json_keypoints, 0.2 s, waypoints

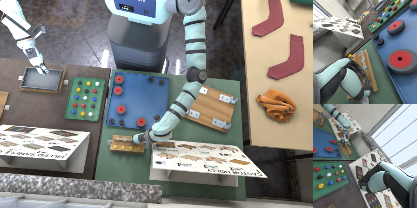R 469 -300 219, 14 10 -98, 81 57 18, 0, tips 12 34 104, 18 42 105, 4 41 105. L 631 147 12, 0 0 -100, -45 90 0, 5, tips 15 -26 90, 15 -51 91, 5 -37 56. Base. Camera 794 206 1065, -33 -2 -94, -22 97 6
{"right": {"points": [452.2, -311.9, 336.7, 461.4, -305.6, 216.8, 477.5, -294.3, 220.3], "thumb": [12.5, 33.8, 104.4], "index": [17.8, 41.8, 105.4], "middle": [3.5, 41.0, 104.9]}, "left": {"points": [631.5, 147.5, 131.6, 625.7, 158.7, 11.6, 637.1, 135.9, 11.6], "thumb": [15.0, -25.8, 90.0], "index": [15.1, -50.9, 90.8], "middle": [5.4, -36.8, 56.0]}, "base": [0.0, 0.0, 0.000]}

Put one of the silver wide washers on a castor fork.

{"right": {"points": [452.6, -311.6, 336.8, 461.8, -305.3, 216.9, 477.9, -293.9, 220.4], "thumb": [12.8, 37.7, 103.2], "index": [17.5, 39.2, 104.8], "middle": [3.6, 40.4, 104.6]}, "left": {"points": [624.7, 156.4, 150.8, 619.9, 165.1, 30.9, 628.9, 147.3, 30.8], "thumb": [15.7, -31.9, 87.5], "index": [16.2, -44.0, 87.7], "middle": [5.4, -36.8, 54.4]}, "base": [0.1, 0.0, 0.000]}
